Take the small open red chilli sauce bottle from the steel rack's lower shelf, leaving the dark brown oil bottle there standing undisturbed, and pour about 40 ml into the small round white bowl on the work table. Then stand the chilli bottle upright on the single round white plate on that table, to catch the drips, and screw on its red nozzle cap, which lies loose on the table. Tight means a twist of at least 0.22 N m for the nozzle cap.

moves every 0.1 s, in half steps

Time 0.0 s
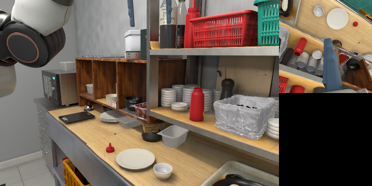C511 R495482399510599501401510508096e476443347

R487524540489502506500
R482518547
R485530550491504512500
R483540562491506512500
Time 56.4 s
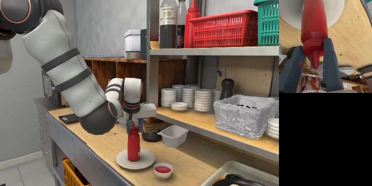C511 R487583442494594535402500481038e472539368

R515520536502590500500
R515530526498590500500
R515540516494590501500
R517546508491592502500
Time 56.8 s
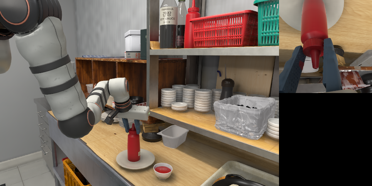C511 R487583445517594531410501544038e457544374

R518552504491590504500
R516554499489590504500
R517558496487590503500
R519562490485590503500
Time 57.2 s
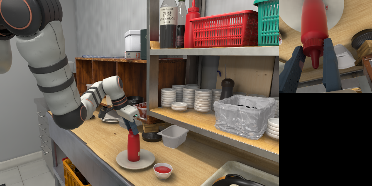C511 R489583447531594515455500589038e449544385

R518566483483590502500
R518570475481590502500
R513570470479574502500
R506568471481540504500
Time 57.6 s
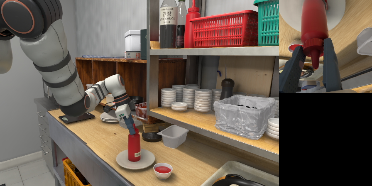C511 R492583448535594497509500600038e449539397

R502566470
R500566471481506504500
R500566471
hold
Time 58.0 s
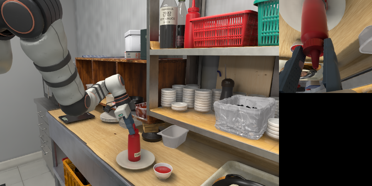C511 R492583448535594496510500599038e449539397

hold
hold
hold
R502574470478522506500
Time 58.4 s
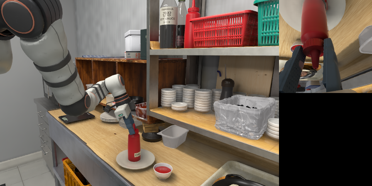C511 R492583448535594496512500599038e449539397

R507580469477540503500
R508588465475546503500
R507594457474546505500
R506600452472546504500
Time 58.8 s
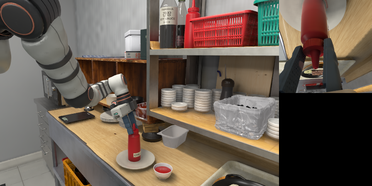C511 R493583447533593485541500591038e451534403

R507602450472548506500
R506604452474550507500
R506604452474550509500
R504602452474550509500
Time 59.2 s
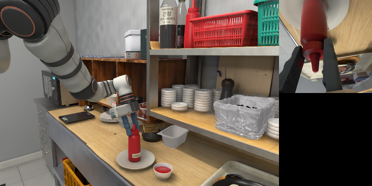C511 R495585445527593475568501574039e453530409

R504598452474550507500
R502596451472552508500
R500596453472550508500
R499594457472534508500
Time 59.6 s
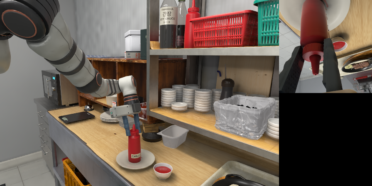C511 R496586444519593470586500552039e456525412

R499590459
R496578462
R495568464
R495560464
